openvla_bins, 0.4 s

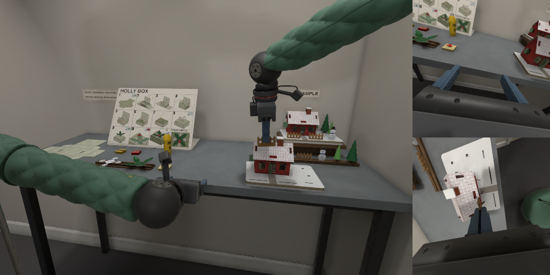R 184 1 678, 11 91 40, -18 41 -89, 3. L -56 127 632, 18 -1 98, 98 5 -18, 92. Base. Camera 334, 0 -96 -28

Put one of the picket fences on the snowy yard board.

114 186 128 131 129 125 1 128 128 128 128 128 128 214 128 128 128
